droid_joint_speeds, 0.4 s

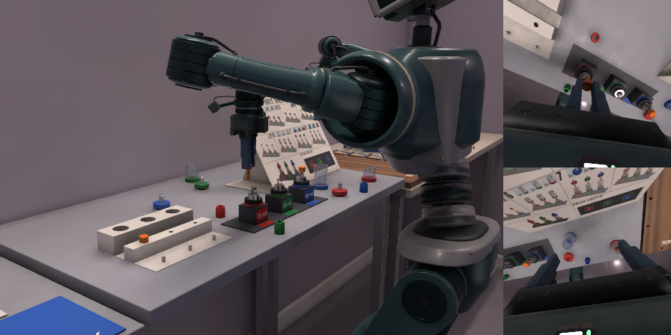R joints 96 65 -78 108 -82 106 -136, 419 -317 217, 0 0 -100, -1 -100 0, 110. L joints 107 43 -103 120 -79 83 -90, 376 142 147, 0 1 -100, 26 -97 -1, 17. Torso joints 405. Base. Camera -346 1084 406, 59 -78 -22, -80 -60 0

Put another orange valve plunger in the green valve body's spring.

[0.00, 0.00, 0.00, 0.00, 0.00, 0.00, 0.00, 0.00, -0.02, -0.60, 0.08, -0.19, 0.07, -0.07, 0.40, 1.00, 0.001, 0.000, 0.000, 0.000]
